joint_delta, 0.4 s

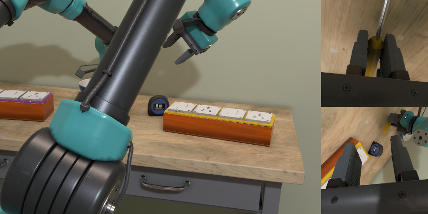R joints -15 33 89 29 56 -1, 620 -45 282, -1 71 -71, -1 71 71, 42. L joints -2 55 74 -24 54 -43, 761 258 58, 0 -1 -100, 87 50 -1, 20. Camera -400 -595 506, 82 48 -31, 51 -86 3

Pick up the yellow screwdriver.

L473441536629512377480
